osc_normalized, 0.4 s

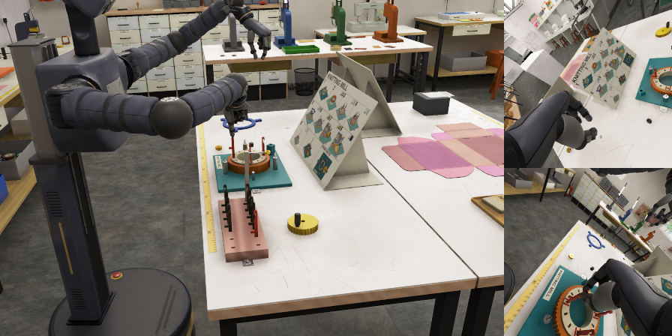R 462 42 138, -1 11 -99, -9 99 11, 0, tips 15 40 124, 16 54 126, 6 45 65, -10 43 57, -22 41 53. L 546 376 317, 0 0 -100, -91 42 0, 5, tips 16 -32 124, 16 -61 125, 6 -44 74, -9 -40 65, -21 -39 59. Base. Camera 597 -1322 629, -5 91 -41, 100 4 -3

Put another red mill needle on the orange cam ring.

[0.002, 0.001, -0.025, 0.006, 0.001, 0.005, 1.00, 0.000, 0.000, 0.000, 0.000, 0.000, 0.000, 0.000, 0.000, 0.000, 0.000, 0.000, 0.000, 0.000, 0.000, 0.000, 0.000, 0.000, 0.000, 0.000, 0.000, 0.000, 0.90, 0.000, 0.000, 0.000, 0.000, 0.000, 0.000, 0.000, 0.000, 0.000, 0.000, 0.000, 0.000, 0.000, 0.000, 0.000, 0.000, 0.000, 0.000]
